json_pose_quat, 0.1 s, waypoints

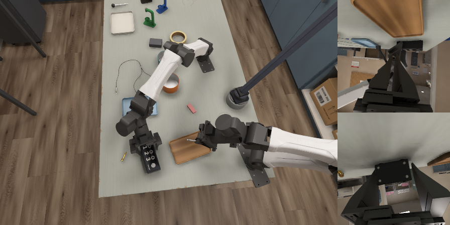R 484 112 17, -2 75 -67, -100 -1 1, 75. L 280 158 97, 69 -36 -63, 51 85 7, 8. Camera 466 320 882, -13 -37 -92, -95 31 1
{"right": {"position": [0.484, 0.112, 0.017], "rotation": [0.284, -0.649, 0.643, 0.293], "gripper": 0.075}, "left": {"position": [0.280, 0.158, 0.097], "rotation": [0.424, 0.256, 0.865, -0.085], "gripper": 0.008}}

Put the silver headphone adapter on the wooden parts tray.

{"right": {"position": [0.483, 0.112, 0.018], "rotation": [0.286, -0.649, 0.643, 0.290]}, "left": {"position": [0.281, 0.158, 0.097], "gripper": 0.003}}
